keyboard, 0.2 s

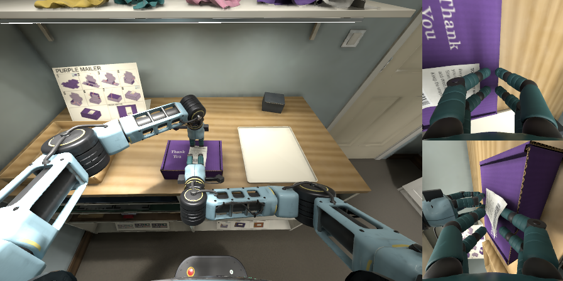R -58 493 321, -7 47 88, 0 88 -47, 23, tips 18 -19 131, 19 21 131, -19 19 131, -19 -19 131. L -59 513 449, 0 97 24, 1 -24 97, 6, tips 19 11 131, 19 -11 131, -19 -11 131, -19 12 131. Base. Head 0 49. Camera 610, 0 75 66, 100 0 0

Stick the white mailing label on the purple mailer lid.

R> r1 s18 i1 z7 L> s13 z4
